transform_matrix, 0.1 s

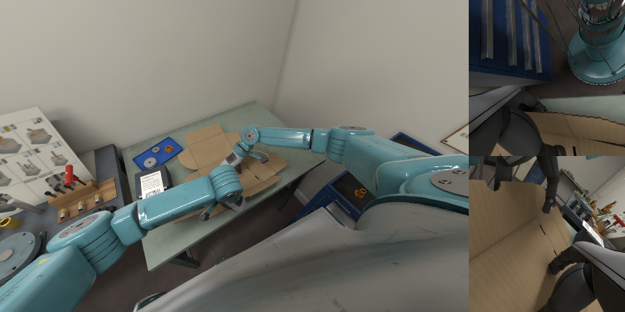R 434 -162 27, 2 1 -100, -5 100 1, 91, tips 12 -7 124, 15 101 125, 3 97 125. L 325 -91 70, 54 29 -79, 49 65 57, 40, tips 15 -19 124, 21 -74 125, 4 -74 126. Base. Head -26 52. Camera 116 -32 615, 55 -27 -79, -43 -90 0
right matrix: -0.998 -0.049 0.024 0.434 -0.049 0.999 0.007 -0.162 -0.025 0.006 -1.000 0.027; gripper: 0.091; thumb: 0.012 -0.007 0.124; index: 0.015 0.101 0.125; middle: 0.003 0.097 0.125
left matrix: -0.686 0.493 0.535 0.325 0.698 0.654 0.292 -0.091 -0.207 0.574 -0.793 0.070; gripper: 0.040; thumb: 0.015 -0.019 0.124; index: 0.021 -0.074 0.125; middle: 0.004 -0.074 0.126
base: 0.000 0.000 0.000
head: -0.449 0.908

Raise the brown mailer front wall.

right matrix: -0.997 -0.075 0.001 0.425 -0.075 0.997 0.000 -0.168 -0.001 0.000 -1.000 0.011; gripper: 0.076; thumb: 0.015 0.009 0.126; index: 0.020 0.090 0.127; middle: 0.004 0.094 0.125
left matrix: -0.698 0.481 0.531 0.294 0.685 0.666 0.296 -0.095 -0.211 0.570 -0.794 0.074; gripper: 0.035; index: 0.021 -0.075 0.125; middle: 0.004 -0.063 0.122
